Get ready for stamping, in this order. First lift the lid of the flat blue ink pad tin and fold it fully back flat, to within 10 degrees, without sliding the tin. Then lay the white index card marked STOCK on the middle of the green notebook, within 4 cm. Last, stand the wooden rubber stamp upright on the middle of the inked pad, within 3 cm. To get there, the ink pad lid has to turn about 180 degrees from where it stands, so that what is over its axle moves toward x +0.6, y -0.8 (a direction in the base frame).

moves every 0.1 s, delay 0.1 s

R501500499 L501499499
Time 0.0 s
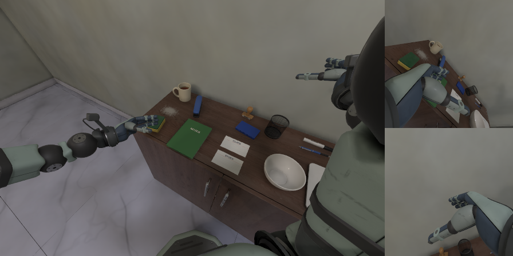C548 R580546344465530589589480541081t513490603i518589604m503590605r489590602e528503262 L465590336600498503503464407081t513510603i518411604m503411605r489410602e389545261

R501501499
R502505501499500500500
R504512505496501500500e505500507
R505521509494501499500e509500511
R506529512492501499500e514500515 L500500499
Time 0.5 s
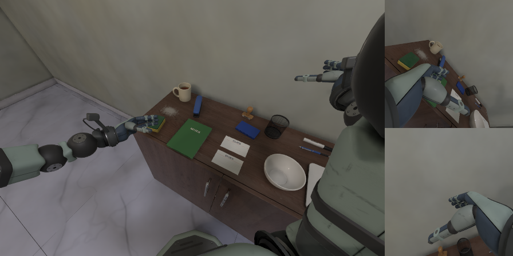C548 R580549346466532588589481541081t513490603i518589604m503590605r489590602e529503263 L465590336600498503502464407081t513510603i518411604m503411605r489410602e389545261

R507537515490501498500e518501519
R506543516489500498500e521502522
R503548517488500497500e524505525
R501551517488499497500e526506527 L501499499
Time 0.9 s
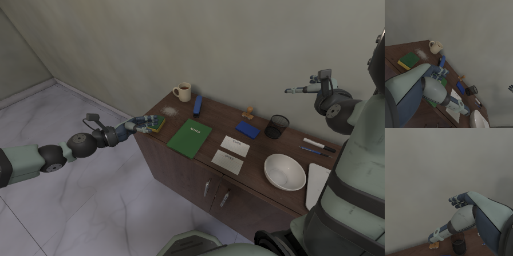C548 R583565352468545583589485543081t513490603i518589604m503590605r489590602e537503270 L465590336600498503503464407081t513510603i518411604m503411605r489410602e389545261

R497554517489499496500e530509530
R493553517490498496500e531513530
R489550517492497496500e533516529
R486546516494497497500e535519528
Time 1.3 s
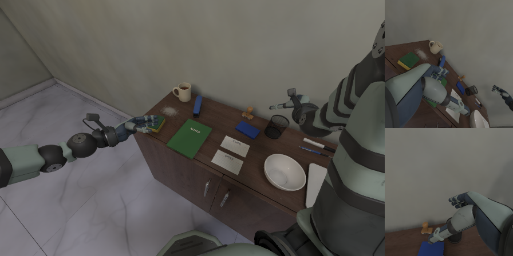C548 R581589360469560574587488547081t513490603i518589604m503590605r489590602e550507282 L465590336600498503503464407081t513510603i518411604m503411605r489410602e389545261

R484541516496498497500e536522526
R483534516498499497500e536525524
R483525515e535526520
R486517514501501499500e535527517
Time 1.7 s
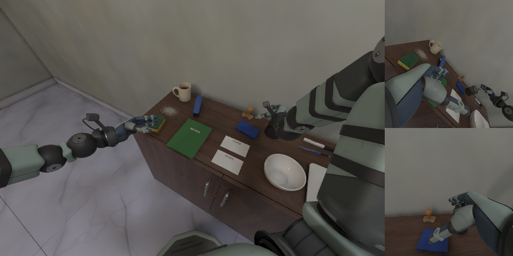C548 R574607367469566568585487551081t513490603i518589604m503590605r489590602e566516293 L465590336600498503503464407081t513510603i518411604m503411605r489410602e389545261

R490509514503502499500e534529514
R495503513504504499500e532530510
R501497511505506499500e530530507
R506493509505507499500e528528504
